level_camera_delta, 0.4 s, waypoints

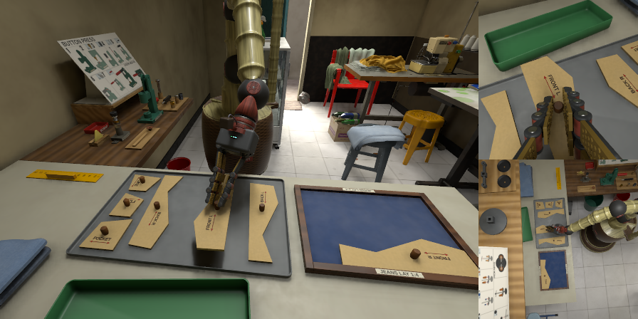R -54 383 412, -32 72 -62, -89 -1 45, 14. Camera 470, 0 55 84, 100 1 0

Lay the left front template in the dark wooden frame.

R645478518501443500486
